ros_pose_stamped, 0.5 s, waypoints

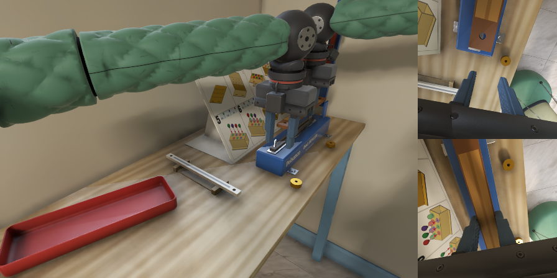R 873 -130 128, 1 0 -100, -77 -64 0, 27. L 743 -7 117, 0 0 -100, -76 -65 0, 38. Camera 304 197 369, 88 -10 -47, -13 -99 -5
right_pose: {position: {x: 0.8732, y: -0.1297, z: 0.1280}, orientation: {x: -0.906, y: 0.423, z: -0.003, w: 0.001}}
right_gripper: {position: 0.0269}
left_pose: {position: {x: 0.7432, y: -0.0074, z: 0.1171}, orientation: {x: 0.907, y: -0.421, z: 0.000, w: 0.001}}
left_gripper: {position: 0.0377}

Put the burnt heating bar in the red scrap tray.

right_pose: {position: {x: 0.8763, y: -0.2674, z: 0.1406}, orientation: {x: -0.906, y: 0.423, z: -0.001, w: 0.001}}
right_gripper: {position: 0.0000}
left_pose: {position: {x: 0.8673, y: -0.1052, z: 0.0984}, orientation: {x: 0.907, y: -0.420, z: 0.000, w: 0.001}}
